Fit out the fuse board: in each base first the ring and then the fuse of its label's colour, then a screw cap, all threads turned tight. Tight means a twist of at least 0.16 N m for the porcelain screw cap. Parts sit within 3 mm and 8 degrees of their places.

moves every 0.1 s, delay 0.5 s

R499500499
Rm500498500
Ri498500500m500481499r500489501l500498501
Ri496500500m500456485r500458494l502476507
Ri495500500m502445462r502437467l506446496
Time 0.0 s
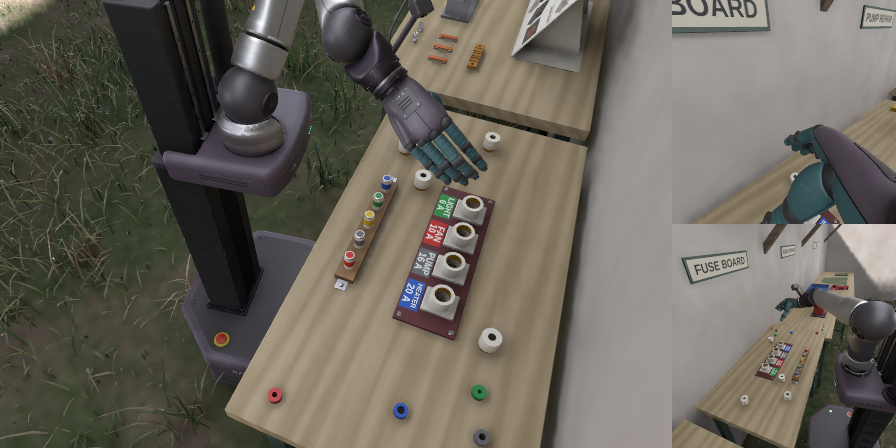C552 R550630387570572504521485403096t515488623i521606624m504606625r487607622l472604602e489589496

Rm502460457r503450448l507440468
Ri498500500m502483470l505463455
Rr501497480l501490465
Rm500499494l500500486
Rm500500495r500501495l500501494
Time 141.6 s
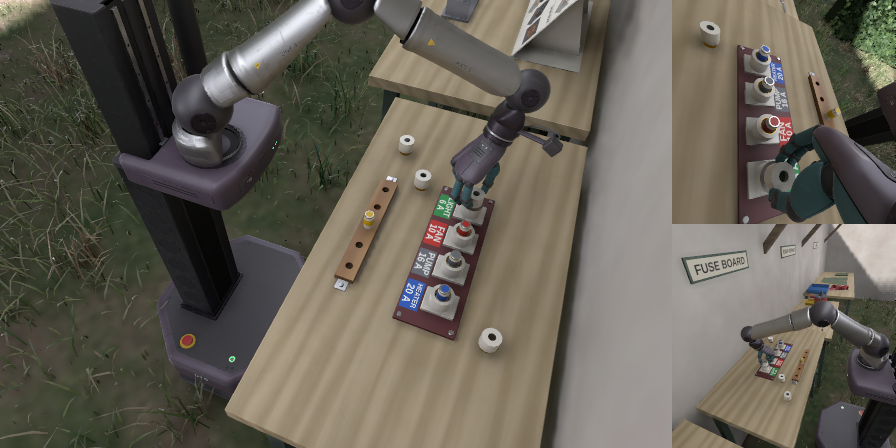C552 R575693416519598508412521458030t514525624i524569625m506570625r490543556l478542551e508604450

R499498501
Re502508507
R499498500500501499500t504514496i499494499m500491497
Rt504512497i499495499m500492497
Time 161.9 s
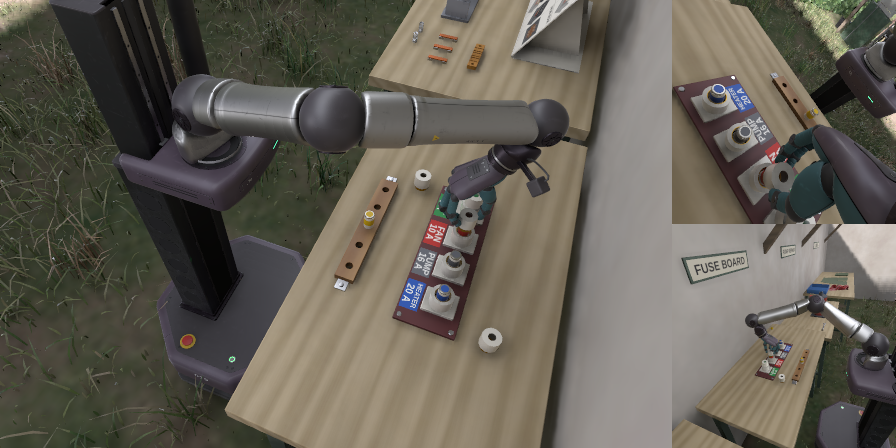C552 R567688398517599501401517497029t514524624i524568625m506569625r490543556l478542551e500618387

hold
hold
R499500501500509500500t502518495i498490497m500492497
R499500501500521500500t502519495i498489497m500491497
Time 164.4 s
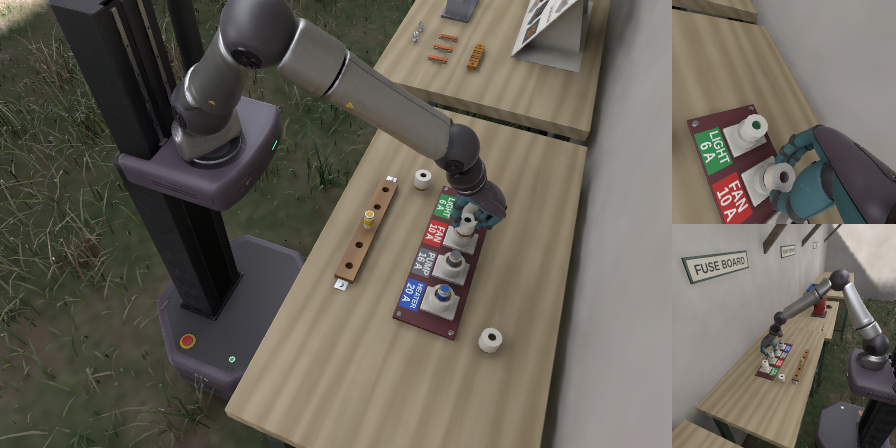C552 R567691398482598499598518507029t512524624i524567625m506569624r490543556l478542551e477585398

R497499500499579501500
R497499501498580501500
R497499501499581501500
R498500502499581501500t505520495
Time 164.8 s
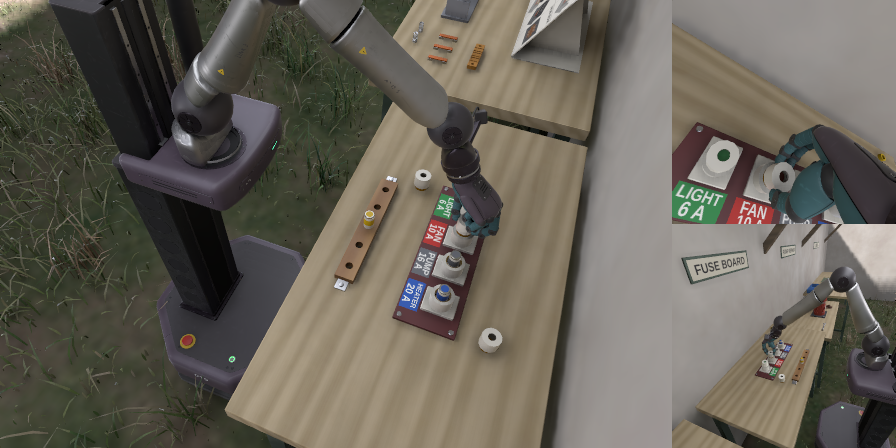C552 R567691398487598512577518439029t514525624i524568625m506569624r490543556l478542551e484580425

R498500502500581501500
R498500503500580501500
R498500503501580501500e530538479
R499500503501580501500
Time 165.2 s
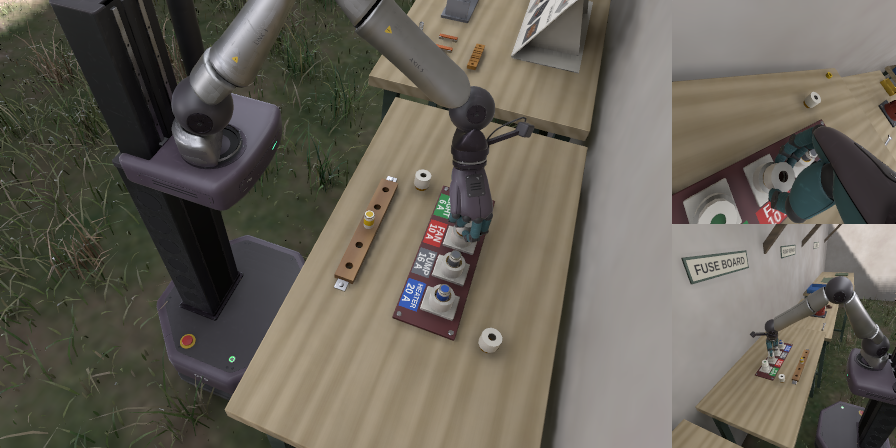C552 R567691397499598518507518402029t514525624i524568625m506569625r490543556l478542551e494586442

R499500503502580501500
R500500503502575501500
R499500502501561501500e515525491
R499500501501545501500e518533514
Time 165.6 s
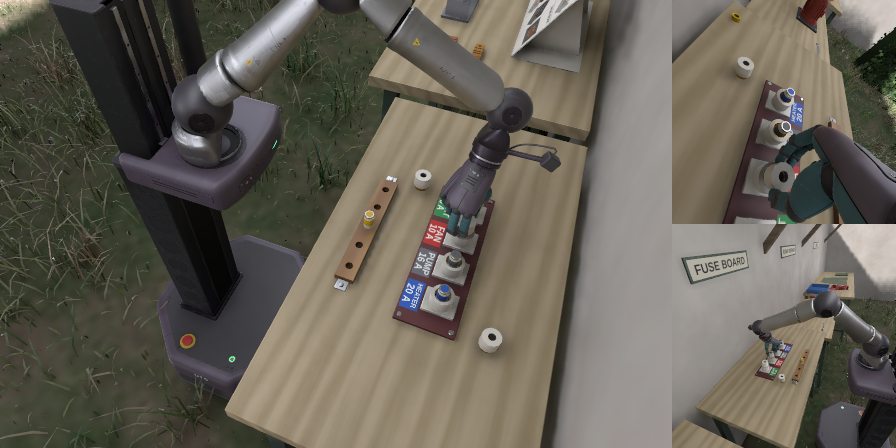C552 R567691397513598512429518431029t514525624i524568625m506569625r490543556l478542551e505598445

R500500501501530500500e519539529
R500499501
R500499501500508499500
hold
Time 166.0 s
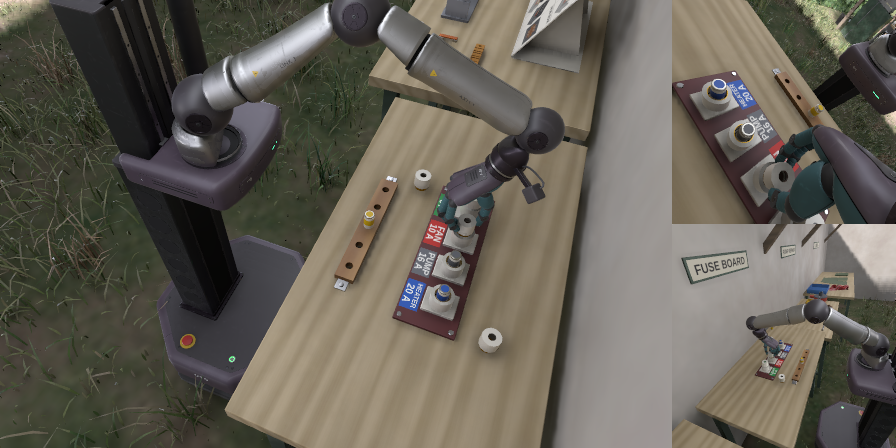C552 R567692398518598500402518498029t515525624i524568625m506569625r490543556l478542551e511607437

hold
hold
hold
R499499500501495500500t502512497i498493498m500494498
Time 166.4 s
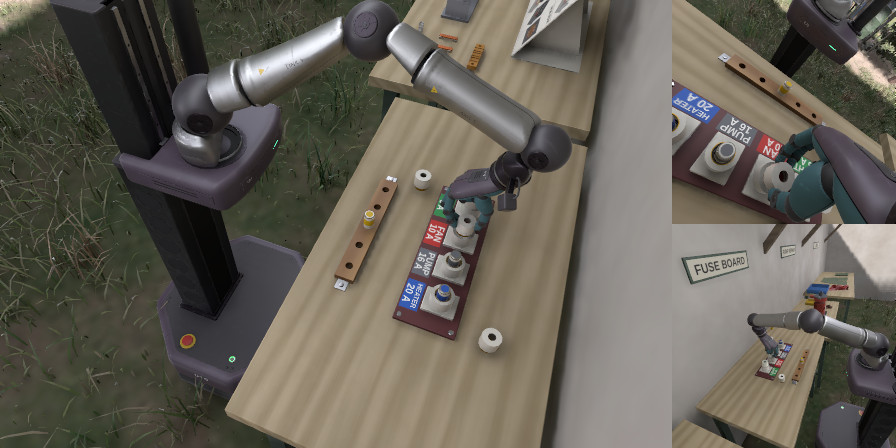C552 R567692398515599492414517548029t515525624i524568625m506569625r490543556l478542551e516617442

R499499500501490500500t500502500i500499500m500499500
R499499500500478500500t500498500i500502500m500502500
R499500500500465500500t500496500i500503500m500504500e500503517
R499500499500449500500t500494500i500506500m500506500r500499501l500499501
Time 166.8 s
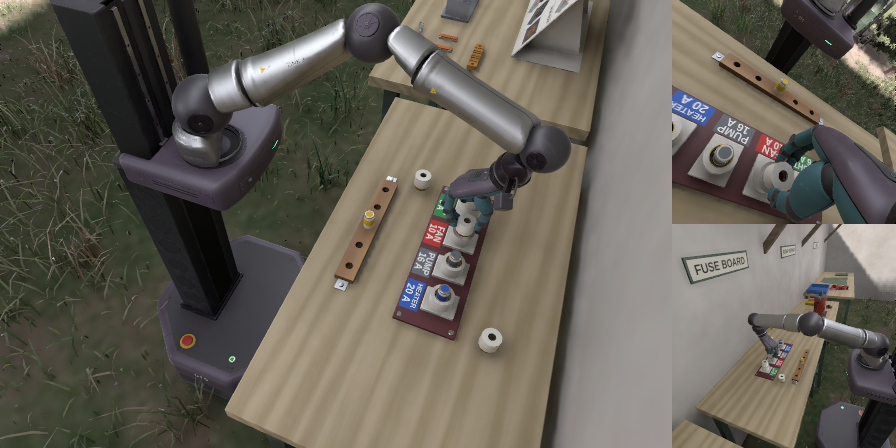C552 R567692398515599491415517550029t516525624i524568625m506569625r490543556l478542551e517618443

R499500499500436500500i500506500m500506500r501497503l500500503
R499499499500427500500t499497500i500503500m500503500r500498506l500499503
R499498499500423500500r500499504l501498506
R499498499499421500500m500499500r500500503
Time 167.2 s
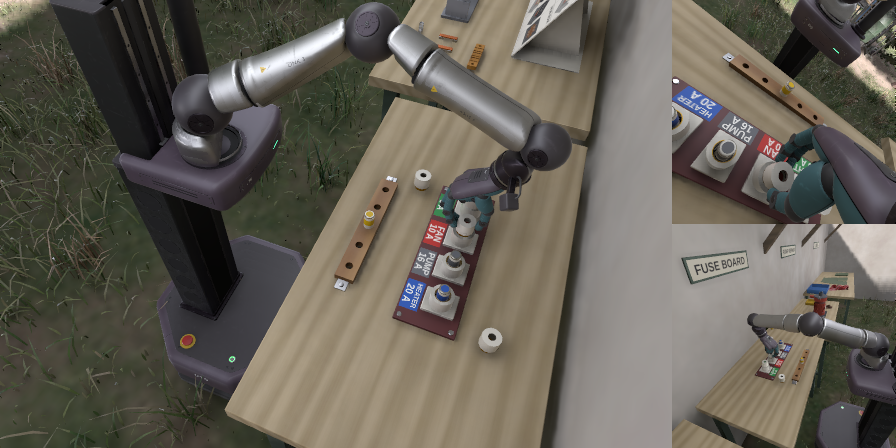C552 R567692398516599494410517540033t516523624i524571625m506571625r490543556l478542551e517618444

R500498499499421500500r500500502l500500503
R500499499499420500500r500500502l500500502
R500499499499420500500r500500502
R500500500500420500500r500500502
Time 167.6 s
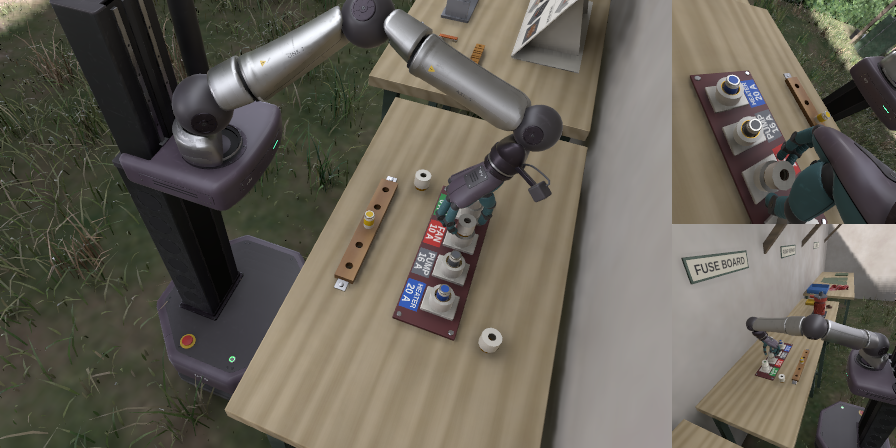C552 R567692398517598505405518476044t515518624i524576625m506577625r490540560l478541554e515616452

R500499501500421500500r500500502l501500501
R500499501500421500500r500500502
R501499501499422499500
R501499501499424499500
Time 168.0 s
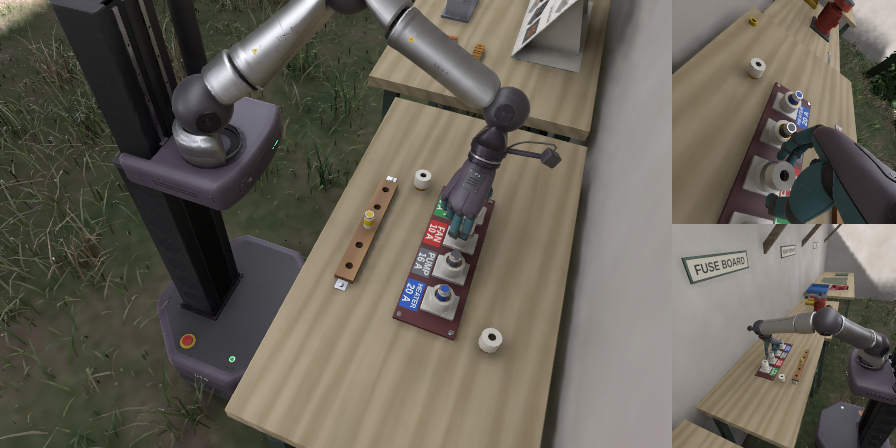C552 R567692397508598517455518413043t515518624i524576625m506576625r490540563l478539559e506606462

R501498502500427499500
R501497502500429499500
R500496502500431498500
R500496501501430498500
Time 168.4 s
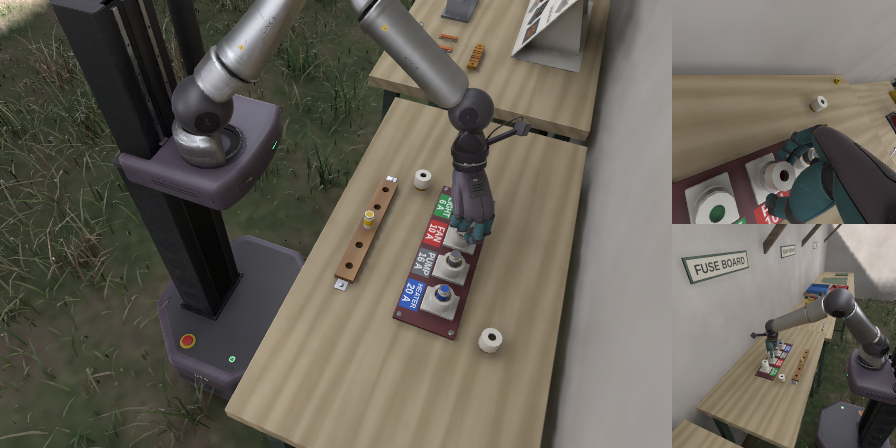C552 R567692398492598518536520409043t515518624i524576625m506576625r490540566l479539560e496591456

R500496501501427498500e482513419
R500496501501424499500
R500496501502422499500
R499497502502421499500
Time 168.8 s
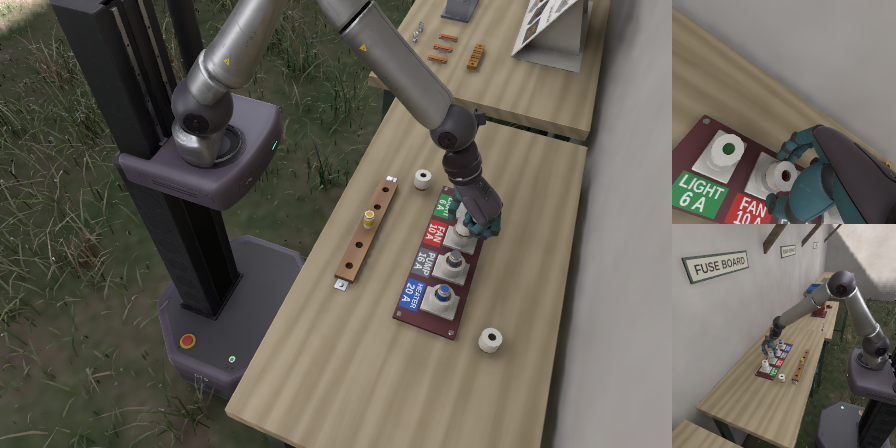C552 R567693398482598509586520453043t515518624i524576625m506576625r490540566l479539560e488582433

R498498501502421500500
R497498501501421500500
R496499500501421500500
R496499500501421500500
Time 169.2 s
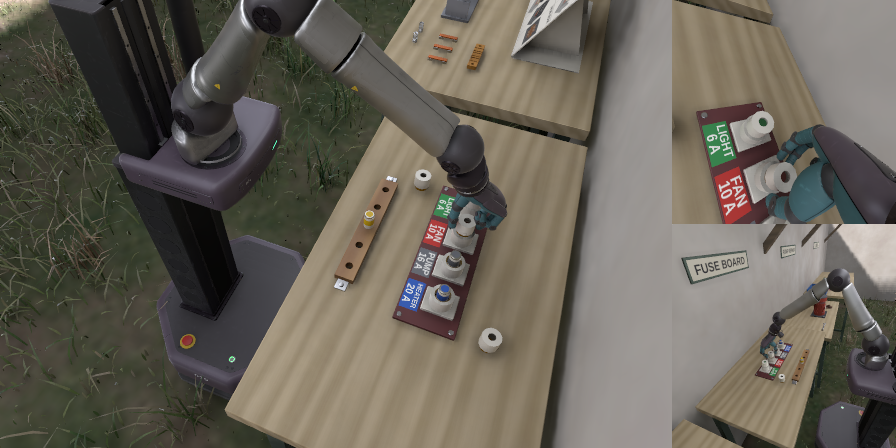C552 R567692398480598493594521525043t515518624i524576625m506576625r490540566l479539560e483584408

R496499499501422501500
R497499499500422501500
R497499499500422501500
R497500499499421500500
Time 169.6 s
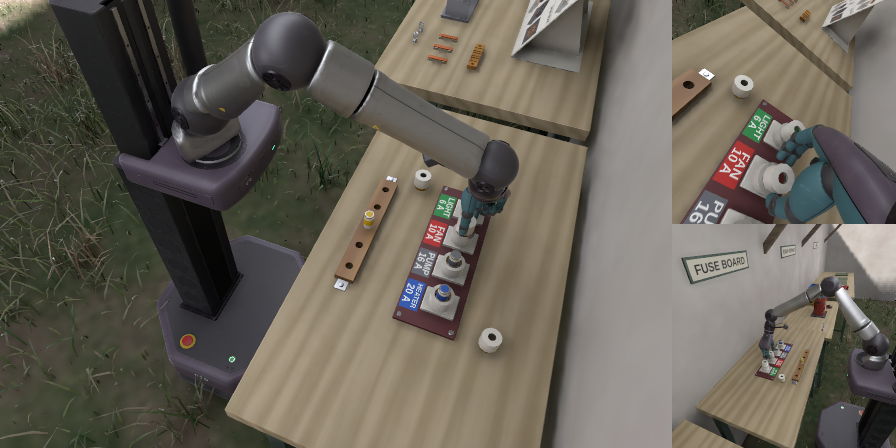C552 R567692398492598481543520588043t515518624i524576625m506576625r490540566l479539560e486594393

R497499499499421500500
R497499498499428500500
R498499499500442501500e505512496
R498500500500457502500e499529475
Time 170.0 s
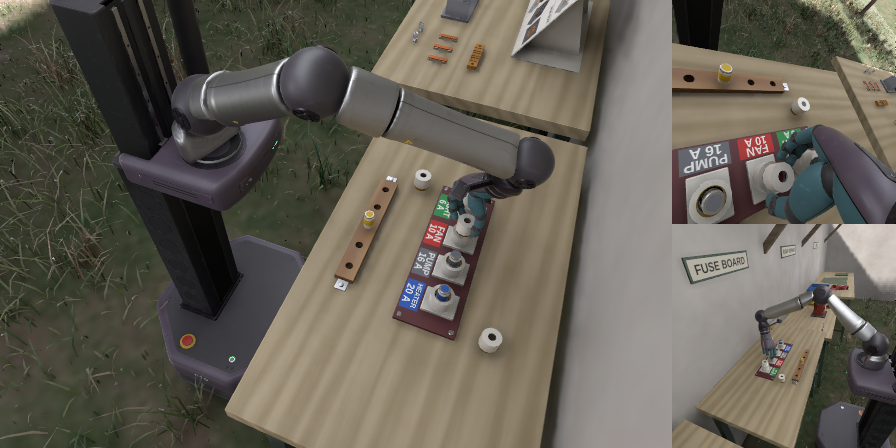C552 R567692398510598483454520586043t515518624i524576625m506576625r490540566l479539560e494605391

R499500499500474501500e497534468
hold
R500498498499495499500
hold
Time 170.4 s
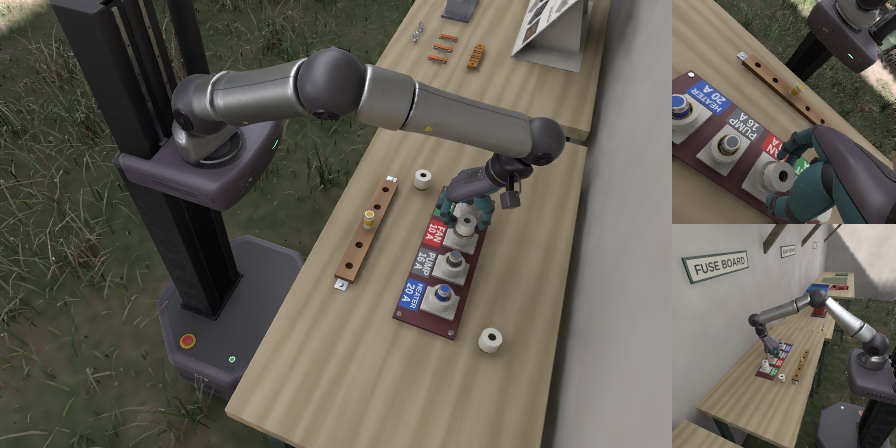C552 R567692398520598493408521534043t515518624i524576625m506576625r490540566l479539560e500608395

R499499500
hold
Rt500504500i500496500m500497500
R499499500500503500500t500505500i500490500m500490500
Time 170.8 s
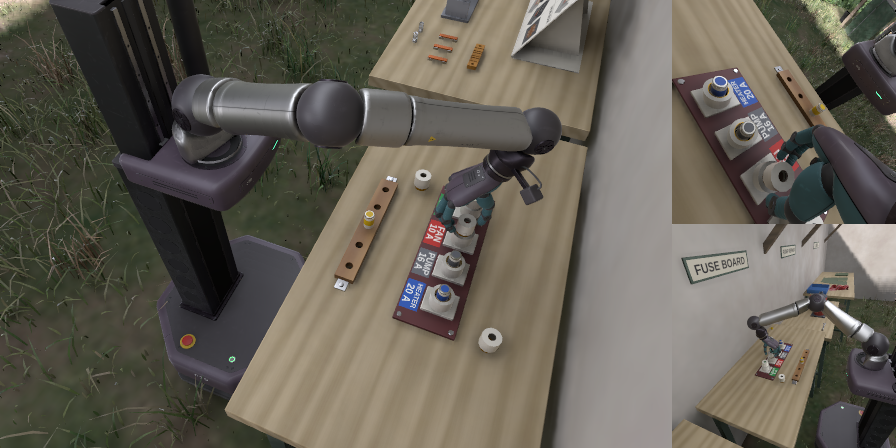C552 R567692398520598501402520497043t515518624i524576625m506576625r490540566l479539560e500616388

R499499501500507500500t500505500i500495500m500494500
R499500501500518500500t500504500i500494500m500496500
R500500501500531500500t500504500i499500500m500501500
R500500501500547500500t500505499i499496499m500497499
R500500502500562499500t501511497i499493498m500494498r500500497l500500497e491504486
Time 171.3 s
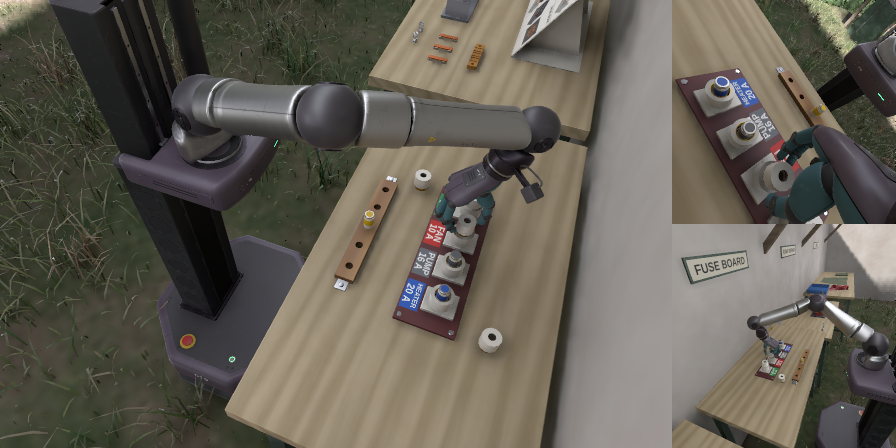C552 R567692398520598501402520495042t515519624i524575625m506575625r490540566l479539560e499617387

R500500502500571499500t502513497i499490498m500492498
R501499502501576499500i499491498r500500497l501500497
R501499501501578500500t502514497r500500497l501501497
R501499501501579500500t502516496i498491498m500492497r500500497
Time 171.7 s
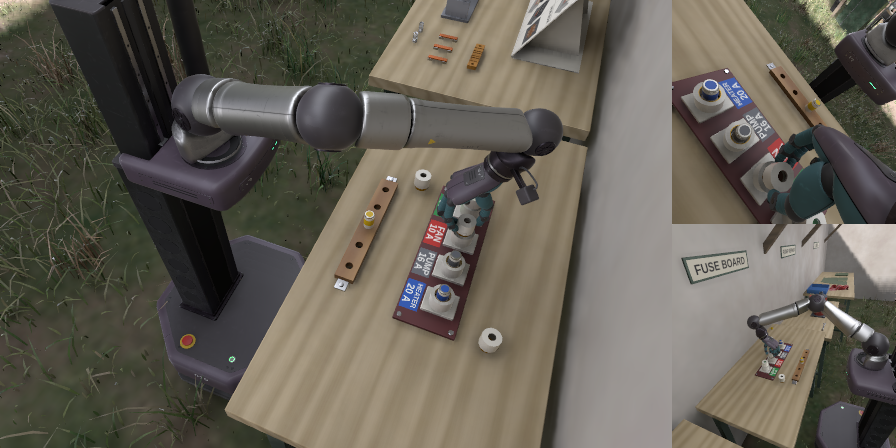C552 R567692398520598499402520505032t515523625i524570626m506570625r490540566l479539560e499617387

R501499500501580500500t502518495i498490497m499491497r500500497l500500498
R501499500500580500500t503519495r500501497l500500498
R501499500500579500500l500500498e466461504
R501499499500579499500m500491497r500501498l500501498
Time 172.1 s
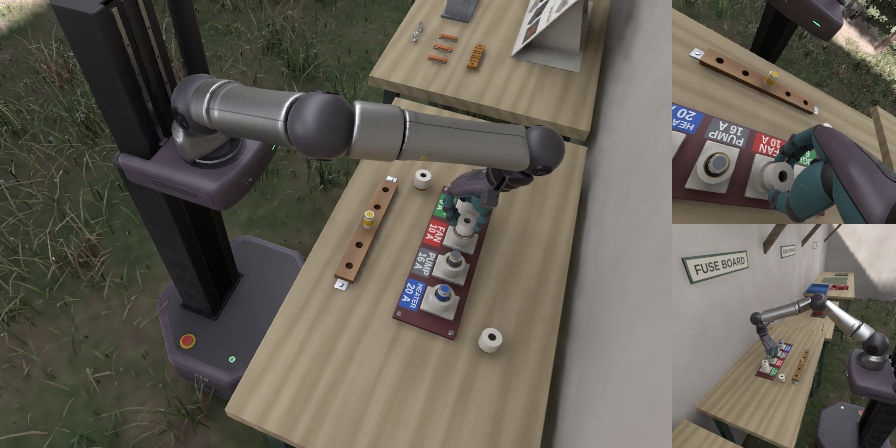C552 R567692398516598486425521562030t515524624i525569625m506569625r490540563l479539557e496617382

R501499499500579499500
R500499499500579499500r500501498l500501498
R500499499500579499500
R499499499500579500500
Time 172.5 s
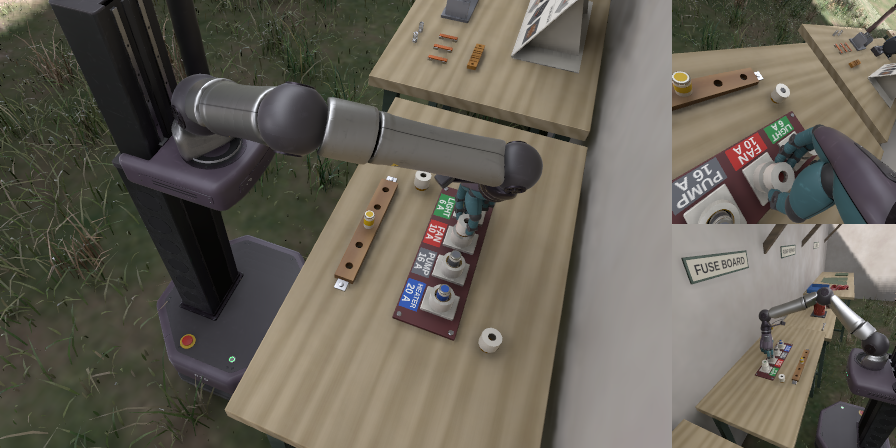C552 R567692398498598479507521598029t515524624i524568625m506568625r490540559l479540554e486609378

R498499498499578500500r499502499
R498499499499577500500
R497499499499576500500
R497499499499577500500
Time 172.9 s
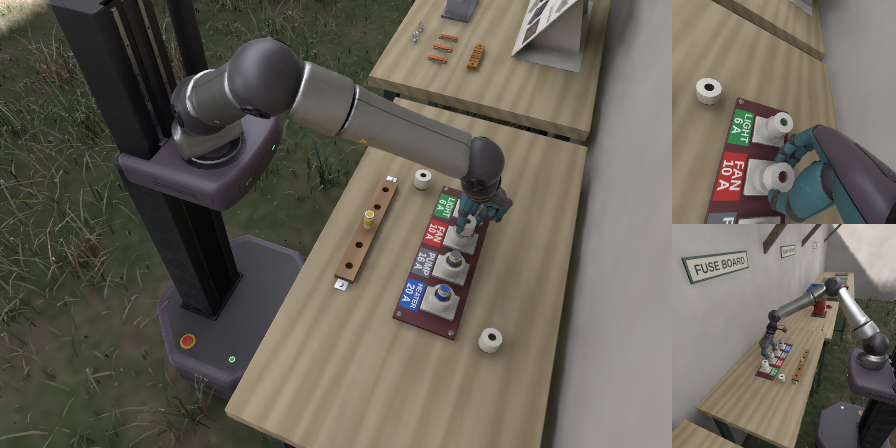C552 R567692398483598487578521559029t514524624i524568625m506568625r490541557l478541552e478595385

R497498500499578500500
R497498500498579500500
R497498501498579501500e531522552
R497498501499579501500
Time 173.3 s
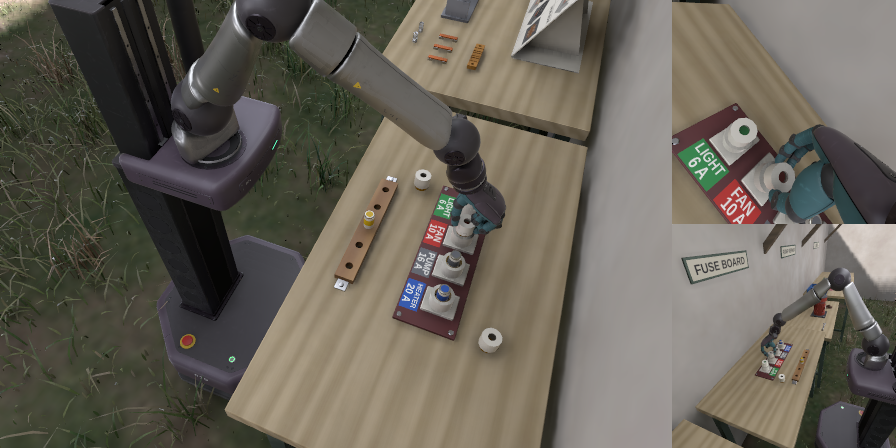C552 R567692397479598504596521482029t514524624i524568625m506568625r490543556l478541551e481583409

R497498501499579501500
R497499502499579501500
R497499503500579501500
R498499503500579501500t505519495i498490498
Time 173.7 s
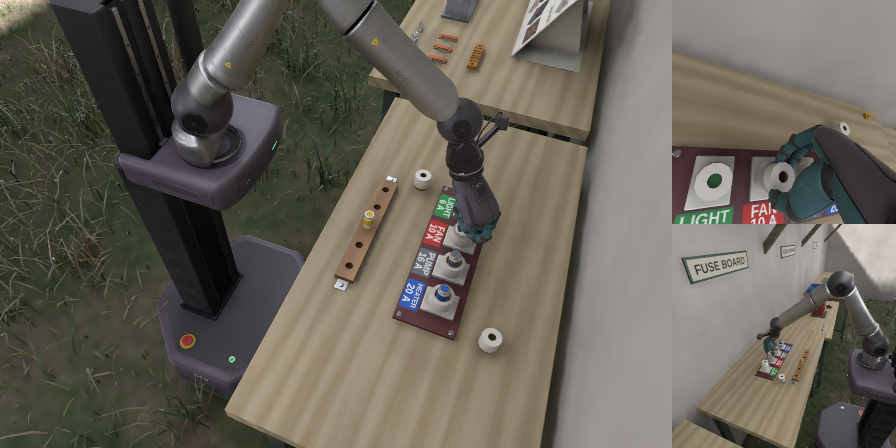C552 R567692397489598519551522417029t514524624i524568625m506569625r490543556l478541551e489583434

R498499503500579501500
R499499504501578501500
R499499503501578500500
R499499503501578500500
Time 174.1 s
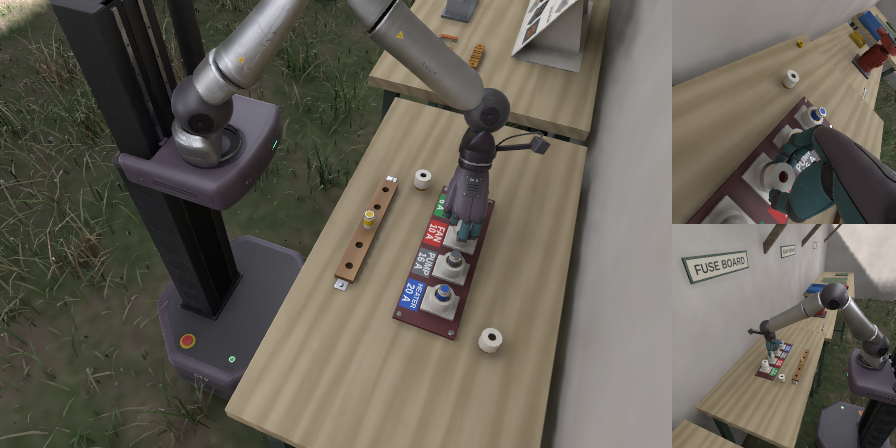C552 R567693397507598520471521407029t514524624i524568625m506569625r490543556l478541551e499591444

R499499503501567500500e512519483
R499499502501553501500e515526503
R499499501501537501500e517535523
R499498501500522500500e516532526
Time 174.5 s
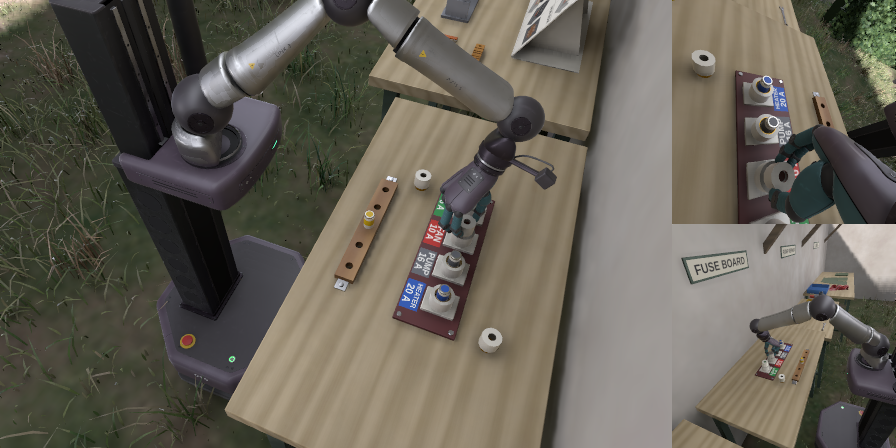C552 R567693398519598508411521460029t514525624i524569625m506569625r490543556l478541551e508602443

R499498501500511499500
R499498501
hold
hold
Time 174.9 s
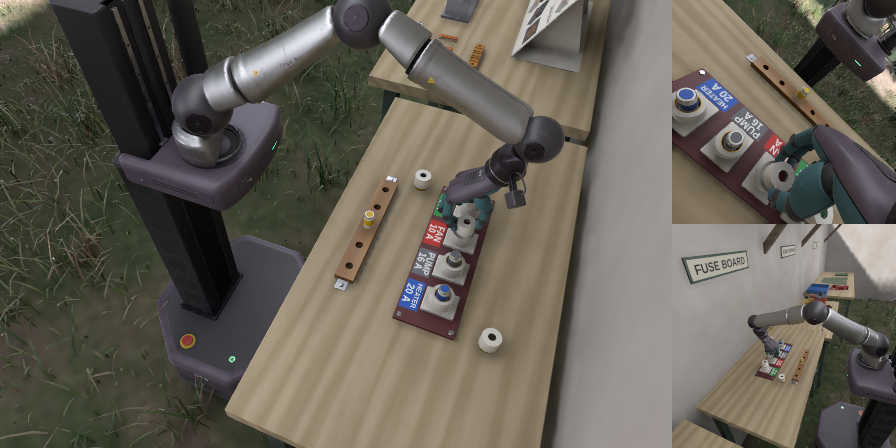C552 R567693398519598493407520532029t515525624i524569626m506569625r490543556l478541551e512609438

hold
hold
hold
R499498500
